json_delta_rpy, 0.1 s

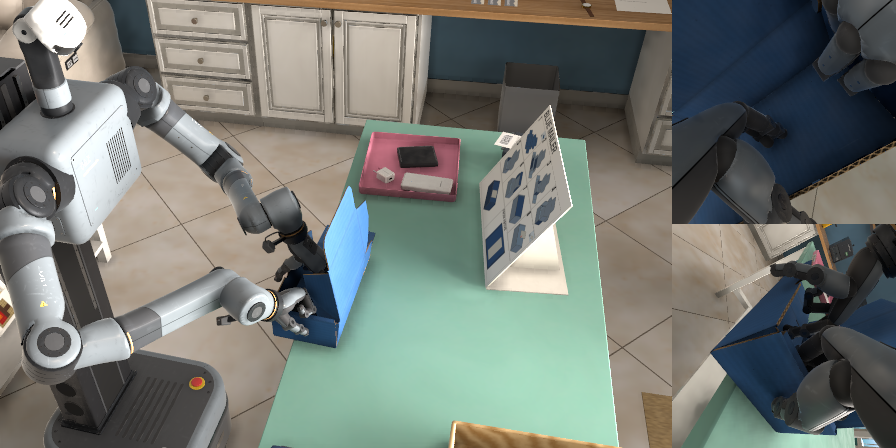R 569 -85 828, 47 4 -88, 2 100 5, 7, tips 15 40 122, 25 62 123, 6 64 124, -14 43 56. L 520 51 817, -34 -1 -94, -94 -6 34, 93, tips 18 6 123, 29 -103 125, 6 -104 124, -13 -40 66. Base. Camera 913 -1076 1985, -20 74 -64, 97 25 -2

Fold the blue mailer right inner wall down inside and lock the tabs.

{"right": {"position": {"x": -0.4, "y": -0.7, "z": -2.1}, "grip": 0.00}, "left": {"grip": 0.99}}
